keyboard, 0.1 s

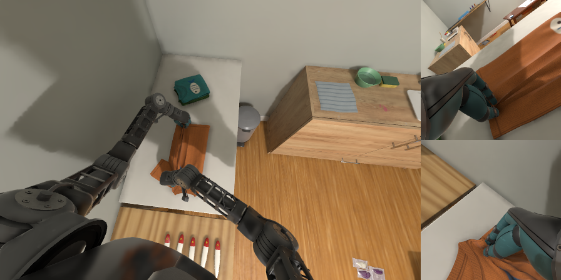R -191 818 85, 1 100 0, -99 1 10, 1, tips 14 36 126, 21 51 126, 4 53 126, -13 48 121. L -150 818 401, 0 100 -1, -99 0 10, 4, tips 16 -34 125, 21 -55 126, 4 -52 125, -12 -51 122. Base. Camera 835, 0 93 36, 100 0 0

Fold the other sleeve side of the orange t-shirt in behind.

R> x1 thumb 0 6 -1 index 0 -1 -1 middle 0 2 0 L> d1 x4 index 0 1 0 middle 0 1 0
